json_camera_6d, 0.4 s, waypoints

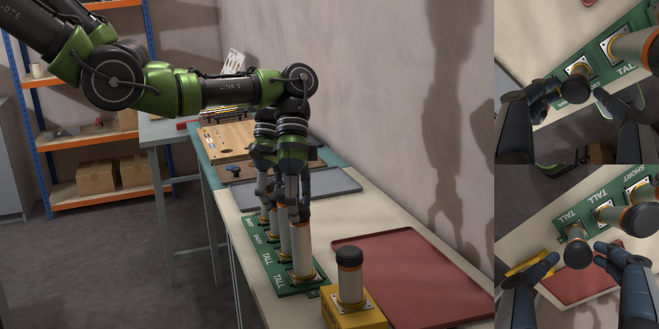R 98 86 1053, 11 93 36, 24 -37 90, 50, tips 0 -34 145, 12 33 147, -12 33 146. L 64 75 1252, 17 89 43, -48 45 -75, 50, tips 0 34 146, 12 -33 146, -12 -33 146. Base. Camera 1439, -10 -94 -33
{"right": {"position": [0.098, 0.086, 1.053], "rotation": [-0.966, 0.016, 0.260, 0.235, -0.375, 0.897], "gripper": 0.050, "thumb": [0.000, -0.034, 0.145], "index": [0.012, 0.033, 0.147], "middle": [-0.012, 0.033, 0.146]}, "left": {"position": [0.064, 0.075, 1.252], "rotation": [0.862, 0.083, -0.501, -0.480, 0.454, -0.751], "gripper": 0.050, "thumb": [0.000, 0.034, 0.146], "index": [0.012, -0.033, 0.146], "middle": [-0.012, -0.033, 0.146]}, "base": [0.000, 0.000, 0.000]}

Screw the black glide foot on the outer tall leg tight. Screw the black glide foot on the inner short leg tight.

{"right": {"position": [0.099, 0.087, 1.054], "rotation": [-0.838, -0.093, 0.538, 0.531, -0.365, 0.764], "gripper": 0.036, "thumb": [0.000, -0.027, 0.145], "index": [0.012, 0.025, 0.147], "middle": [-0.012, 0.024, 0.146]}, "left": {"position": [0.065, 0.075, 1.252], "rotation": [0.665, 0.182, -0.724, -0.721, 0.412, -0.558], "gripper": 0.024, "thumb": [0.000, 0.026, 0.146], "index": [0.012, -0.025, 0.146], "middle": [-0.012, -0.026, 0.146]}, "base": [0.000, 0.000, 0.000]}
